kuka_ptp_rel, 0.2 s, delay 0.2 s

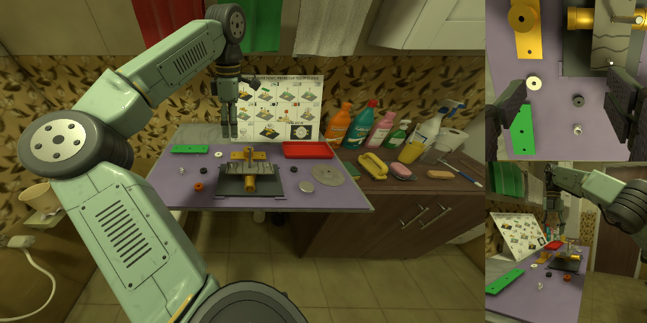R joints -59 117 69 86 63 110 49, 701 77 192, 1 0 -100, -100 -6 -1, 76. Torso joints 605. Base. Camera 240 6 439, 76 6 -65, 7 -100 0

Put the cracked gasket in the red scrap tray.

PTP_REL {A1 -0.50, A2 0.66, A3 -1.77, A4 4.37, A5 -2.44, A6 -1.04, A7 -4.62}
